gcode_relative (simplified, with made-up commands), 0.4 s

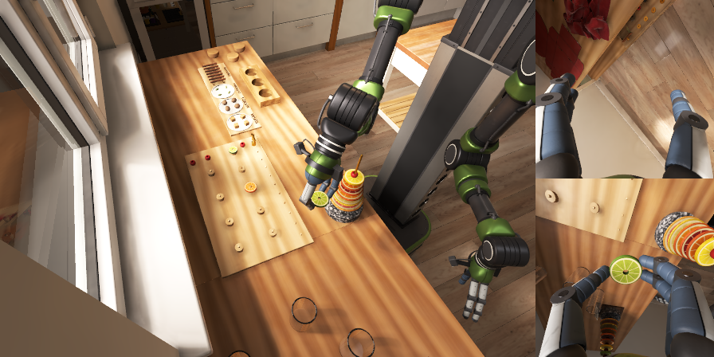R 616 106 1048, -1 7 -100, -98 -21 -1, 39, tips 0 -28 145, 12 27 146, -12 28 147. L 289 478 717, 31 34 -89, -76 -47 -45, 126, tips 0 75 145, 12 -74 147, -12 -74 147. Base. Camera 933 377 1640, -33 -52 -79, -84 54 0

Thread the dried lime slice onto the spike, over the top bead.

T1 G91 G1 X-59.3 Y54.6 Z41.5 A-0.1 B-0.3 C6.4 S23.8
